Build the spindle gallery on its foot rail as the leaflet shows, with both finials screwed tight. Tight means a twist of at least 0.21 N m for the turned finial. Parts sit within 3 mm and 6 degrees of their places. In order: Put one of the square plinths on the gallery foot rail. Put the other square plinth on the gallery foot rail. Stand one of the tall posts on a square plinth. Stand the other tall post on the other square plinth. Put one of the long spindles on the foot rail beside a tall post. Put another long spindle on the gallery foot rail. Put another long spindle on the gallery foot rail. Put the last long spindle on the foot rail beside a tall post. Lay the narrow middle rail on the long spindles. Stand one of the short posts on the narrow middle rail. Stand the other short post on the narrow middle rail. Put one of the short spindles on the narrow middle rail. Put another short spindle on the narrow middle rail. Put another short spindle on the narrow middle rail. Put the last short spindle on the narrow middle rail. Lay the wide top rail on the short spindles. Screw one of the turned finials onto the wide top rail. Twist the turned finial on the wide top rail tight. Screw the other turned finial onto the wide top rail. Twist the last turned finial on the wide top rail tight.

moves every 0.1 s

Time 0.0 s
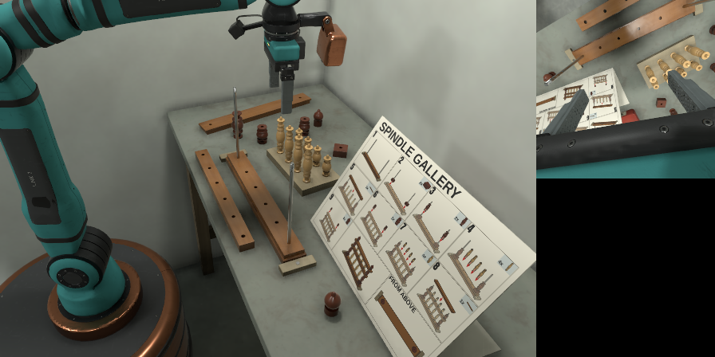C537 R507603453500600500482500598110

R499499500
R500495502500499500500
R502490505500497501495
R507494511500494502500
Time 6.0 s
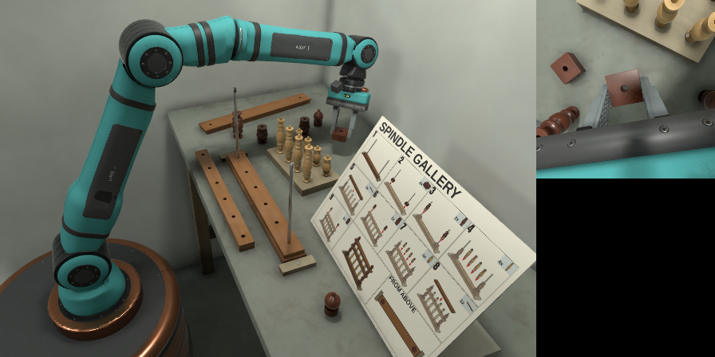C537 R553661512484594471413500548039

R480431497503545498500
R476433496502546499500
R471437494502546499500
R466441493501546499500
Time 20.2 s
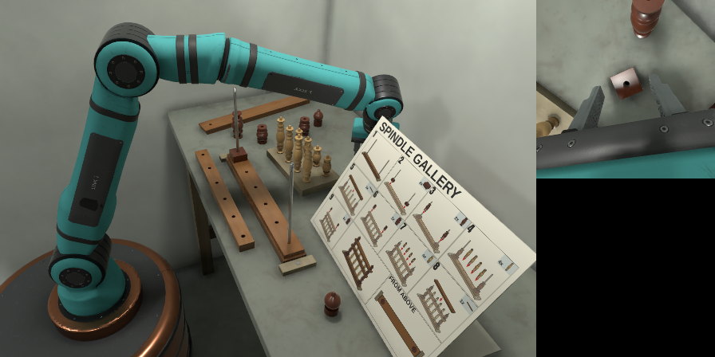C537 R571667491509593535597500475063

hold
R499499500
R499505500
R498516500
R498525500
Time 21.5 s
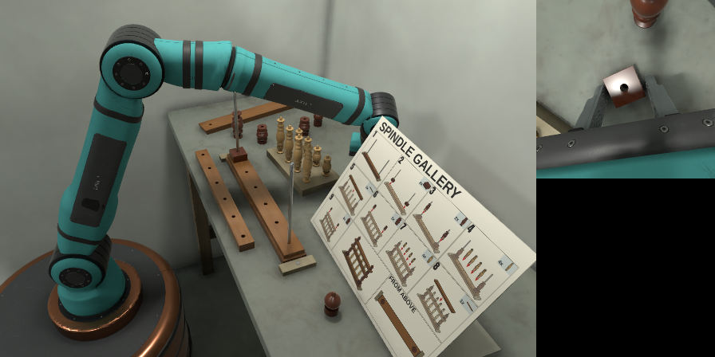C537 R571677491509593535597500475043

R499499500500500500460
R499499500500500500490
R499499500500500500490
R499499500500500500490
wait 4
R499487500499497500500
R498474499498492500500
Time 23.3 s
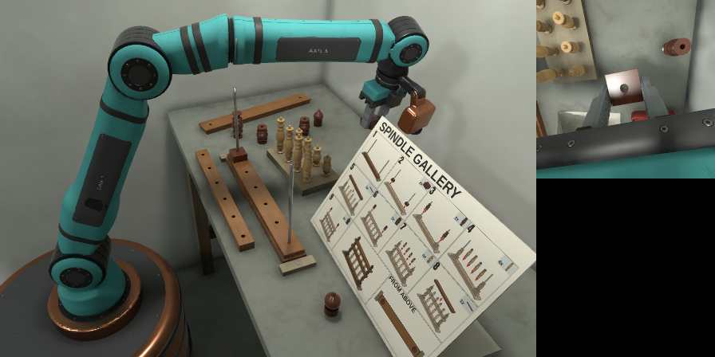C537 R567636487488598518582499558040

R487438483496453497500
R485441481497453497500
R483444479498453497500
R481447476498453497500
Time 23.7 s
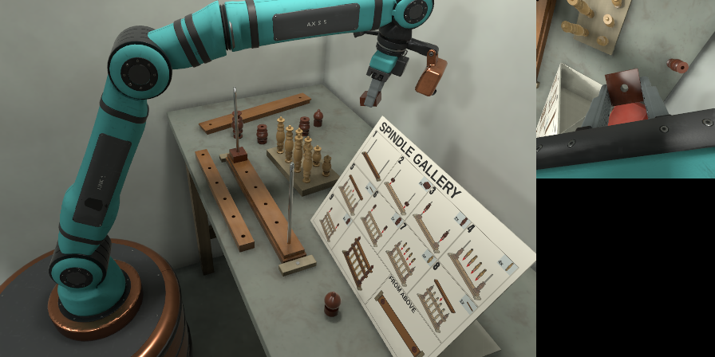C537 R562617481485599507541499591040

R478451473499453498500
R476456470499453499500
R472461466500453500500
R469466462499453501500
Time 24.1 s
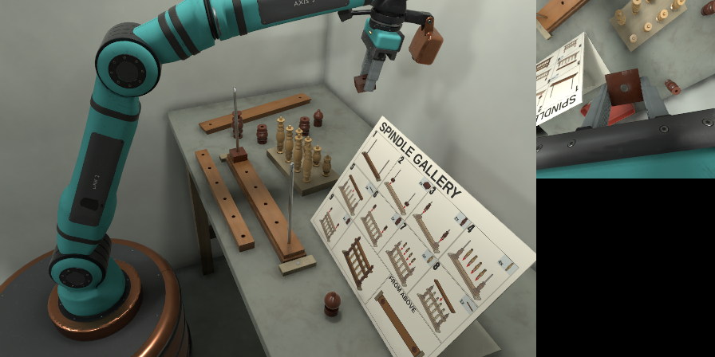C537 R554603471486599499489500599040

R465473457499453502500
R462479453498452503500
R457486448497452505500
R454492443496453505500
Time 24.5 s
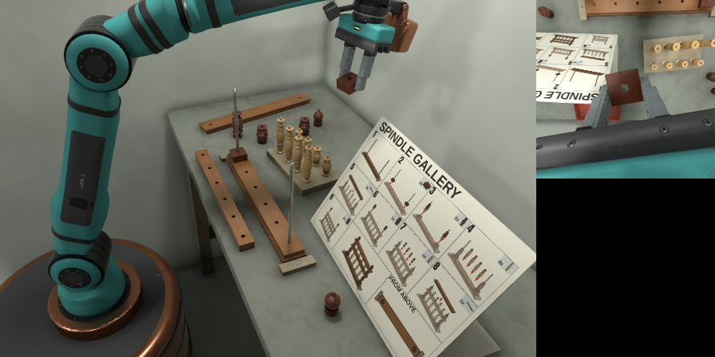C537 R542597455486598489440500580040

R451497439495453506500
R450500437494454505500
R450501436493453504500
R451502436492453503500
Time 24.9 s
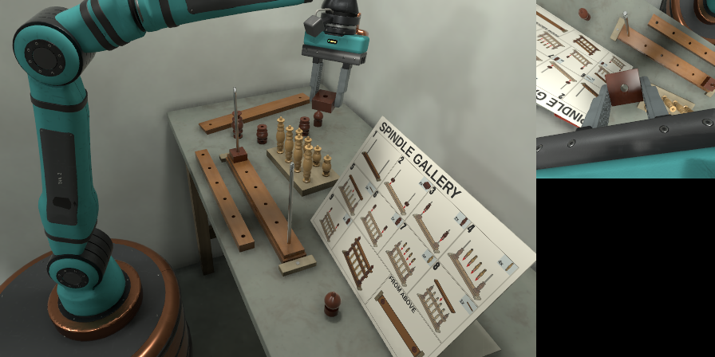C537 R527597435490597476408500539040

R453505440492453502500
R458511445492454501500
R468522457493456500500
R478531470495459500500
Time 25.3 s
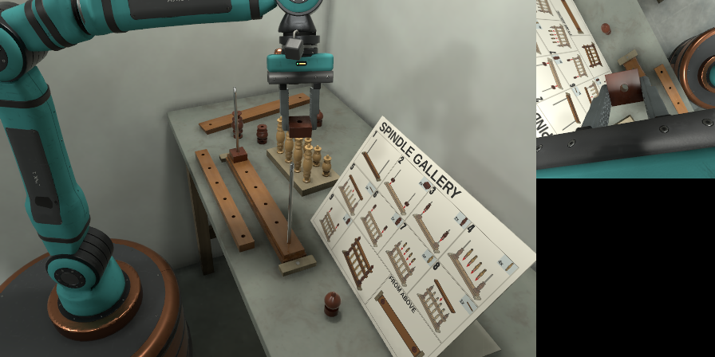C537 R514602418504594466401500488040

R488534483497468499500
R494530493498478499500
R497520498499488499500
R498510500500494500500
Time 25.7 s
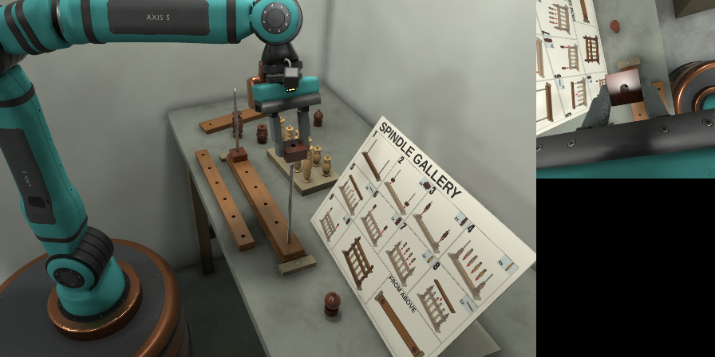C537 R512611415513593466407500464040

R499503500
hold
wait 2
R499500501
R499502501
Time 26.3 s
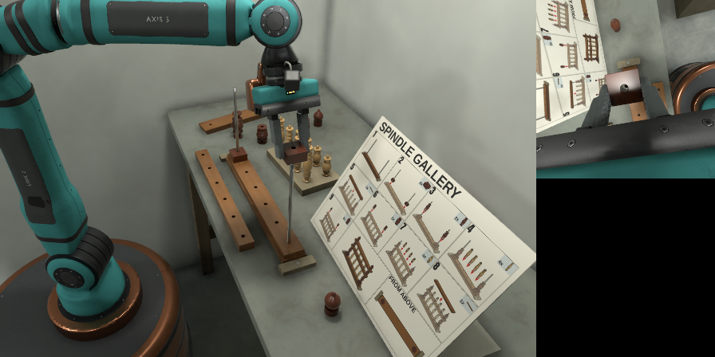C537 R512612415513593467407500463040

R499505501
R499506500
R499506500
R499506500
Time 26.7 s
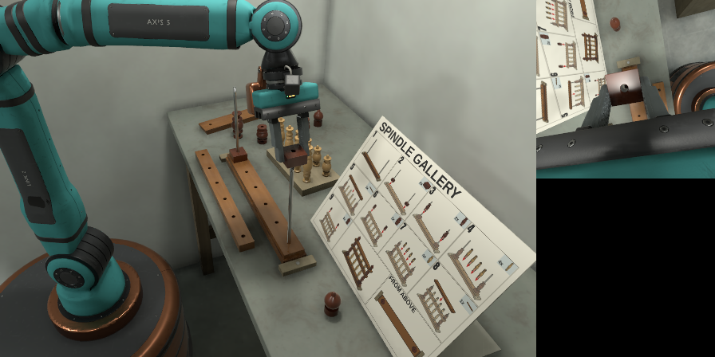C537 R512614415513593467407500463040

R499506501
R499506501
R499506501
R499508500
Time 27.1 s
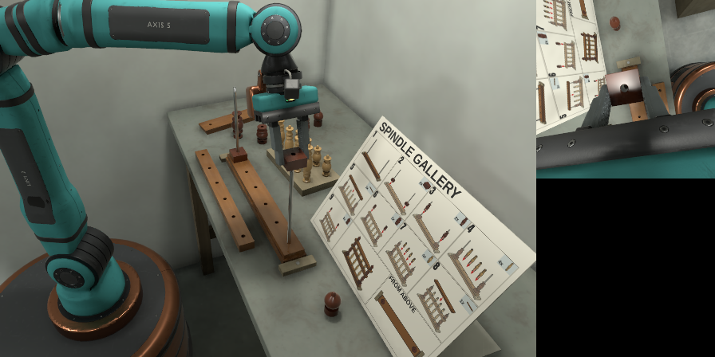C537 R512616415513593466407500463040

R499499500500500500500
hold
hold
hold
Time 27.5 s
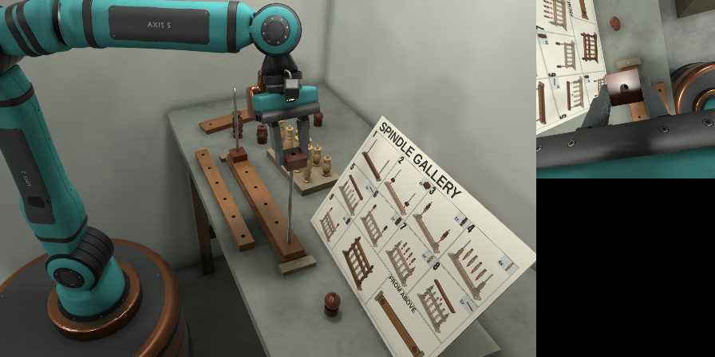C537 R512616415513593466407500463040

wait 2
R499492500
R499487500
R499487501
hold
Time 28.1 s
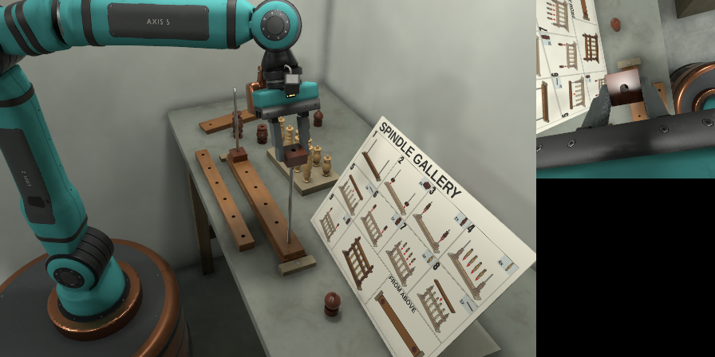C537 R512613415513593467407500463040

hold
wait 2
R498499500
R498500499
R498502499
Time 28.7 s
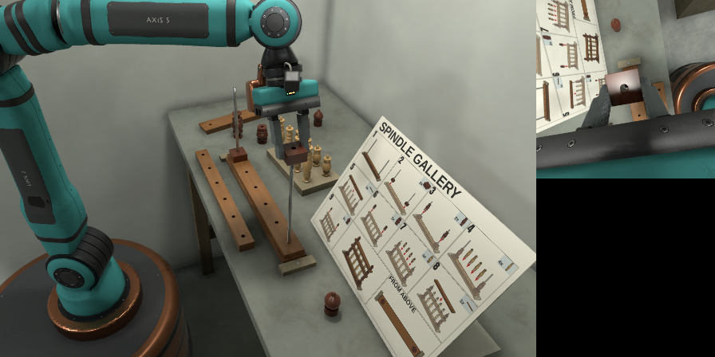C537 R512613415513593466407500463040

R499504500
R499506500
R499506501
R499506500
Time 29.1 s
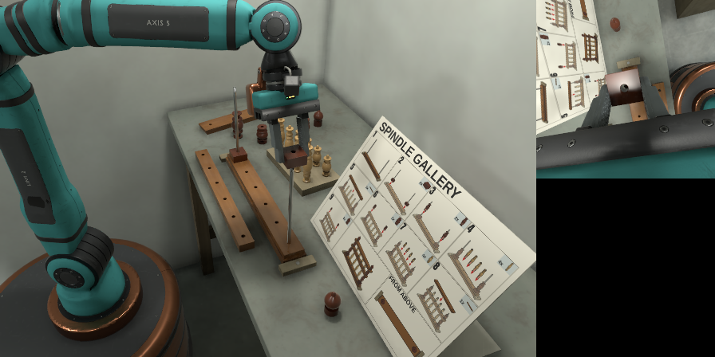C537 R512615415513593466407500463040

R499506500
R499507500
R499507501
R499499500
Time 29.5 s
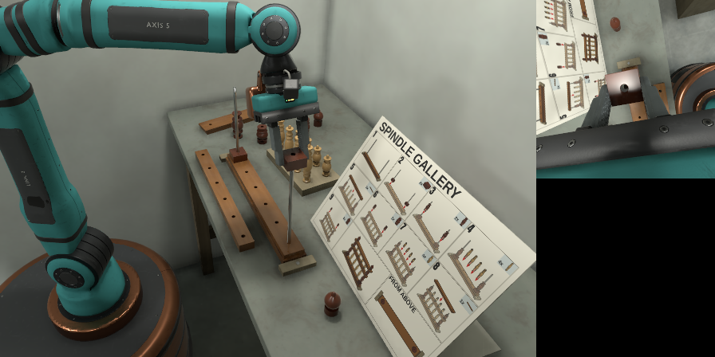C537 R512616415514593466407501463040

hold
hold
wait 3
R499500501
R499501501
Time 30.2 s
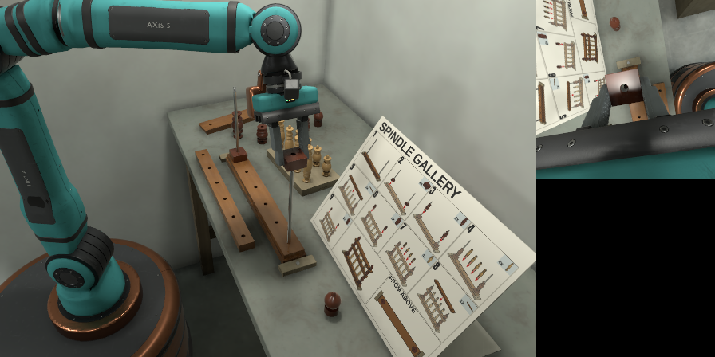C537 R512616415513593466407500463040

R501501501
R502501502
R499501500
R495501499
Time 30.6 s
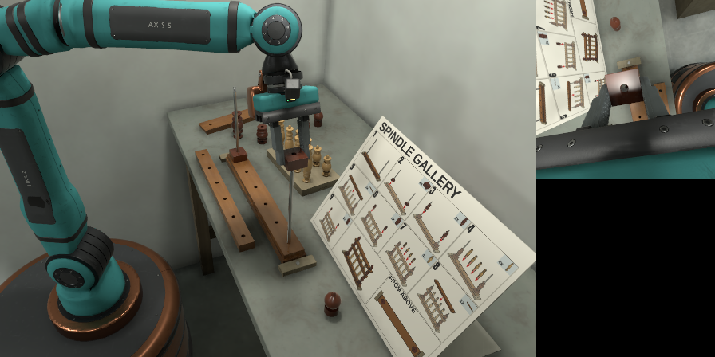C537 R513616415513593466407500463040

R495501501
R496501503
R500501500
R502500496
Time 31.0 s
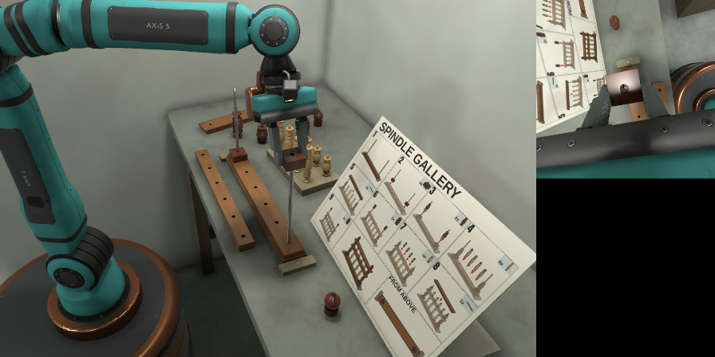C537 R512616415513593466407500463040

R501499496
R500500499
hold
hold
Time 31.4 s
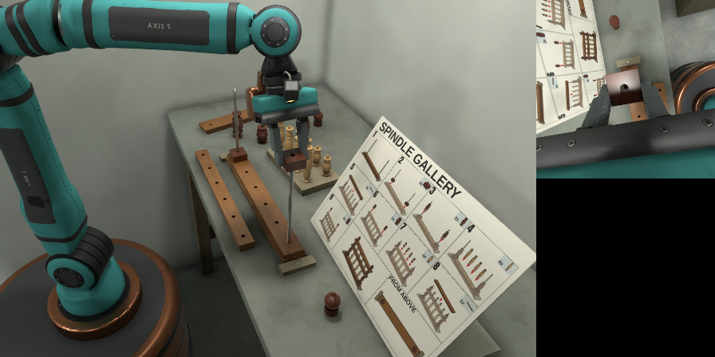C537 R512617415513593467407500463040

hold
R499502499
R499504499
R499506499
